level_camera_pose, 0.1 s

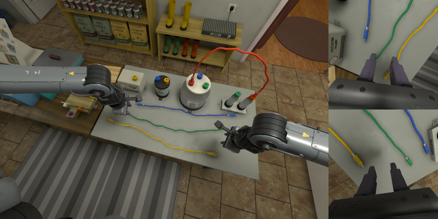R 292 611 130, 11 97 20, 48 -23 84, 34. L -186 597 280, 4 98 18, -7 18 -98, 34. Base. Camera 735, 0 91 42, 100 0 0
R573653283511597520548477584034 L453649320504598518493518402034 B500500500

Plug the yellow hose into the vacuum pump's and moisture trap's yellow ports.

R567656278521597508536485592034 L443654318487598515480513403034
